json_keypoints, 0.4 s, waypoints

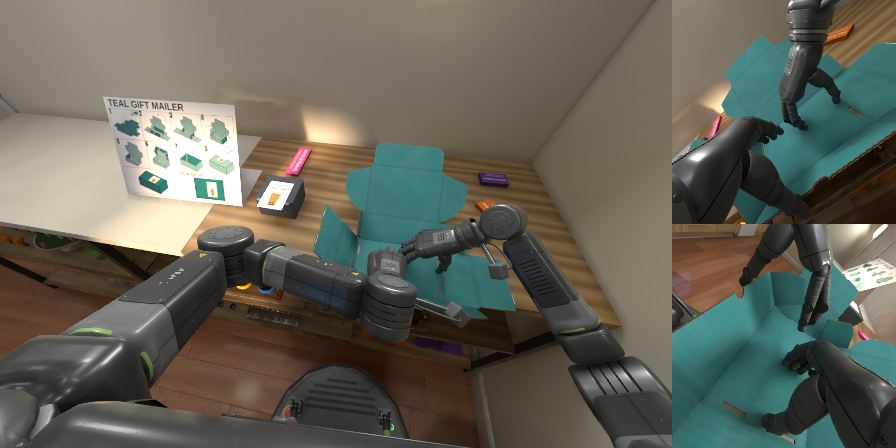R 415 -181 816, 1 1 -100, 8 100 1, 73, tips 16 2 124, 21 90 125, 3 90 125, -12 91 121, -27 92 108. L 339 -85 863, 12 -2 -99, -98 16 -13, 96, tips 15 12 123, 21 -106 124, 4 -106 125, -12 -107 122, -28 -104 102. Base. Head 6 48. Camera 91 8 1366, 63 7 -77, 10 -99 -1
{"right": {"points": [413.3, -182.1, 936.5, 411.1, -227.5, 816.0, 418.4, -134.6, 816.9], "thumb": [16.3, 1.9, 123.8], "index": [20.8, 90.2, 125.2], "middle": [3.5, 90.0, 124.7], "ring": [-12.2, 91.1, 121.3], "little": [-27.1, 91.6, 108.3]}, "left": {"points": [324.2, -82.6, 982.5, 282.3, -75.7, 856.1, 395.9, -94.2, 870.7], "thumb": [14.9, 12.1, 123.0], "index": [21.3, -105.8, 124.2], "middle": [4.1, -106.4, 125.3], "ring": [-12.4, -106.9, 121.8], "little": [-28.1, -104.3, 102.2]}, "base": [0.0, 0.0, 0.000], "head": [0.104, 0.838]}

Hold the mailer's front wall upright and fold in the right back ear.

{"right": {"points": [411.9, -184.1, 924.6, 408.8, -228.1, 804.1, 415.3, -137.6, 805.1], "thumb": [15.4, 4.1, 124.3], "index": [21.0, 89.1, 125.8], "middle": [4.0, 89.6, 125.2], "ring": [-12.1, 91.3, 121.3], "little": [-27.3, 93.2, 108.2]}, "left": {"points": [371.4, -80.4, 984.7, 324.3, -71.5, 860.3, 438.1, -92.1, 869.9], "thumb": [15.2, 11.4, 122.6], "index": [21.2, -106.0, 124.4], "middle": [4.0, -106.2, 125.8], "ring": [-12.4, -106.9, 121.9], "little": [-28.1, -104.5, 102.3]}, "base": [-0.1, 0.1, 0.000]}
